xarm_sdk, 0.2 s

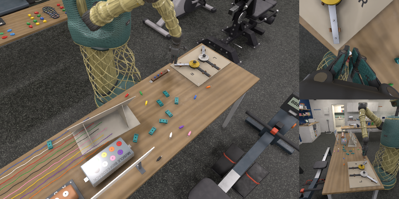R 601 -5 109, -1 0 -100, 13 -99 0, 10. Base. Camera 948 -1230 1232, -25 56 -79, 91 42 0
arm.set_servo_cartesian([600.7, -4.7, 109.4, 179.8, 0.4, 7.4])
arm.set_gripper_position(78)
base.move(0.0, 0.0, 0.0)

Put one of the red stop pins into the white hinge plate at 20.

arm.set_servo_cartesian([620.3, 29.4, 109.2, 179.9, -0.1, 25.4])
arm.set_gripper_position(0)
base.move(-0.1, 0.0, 0.0)
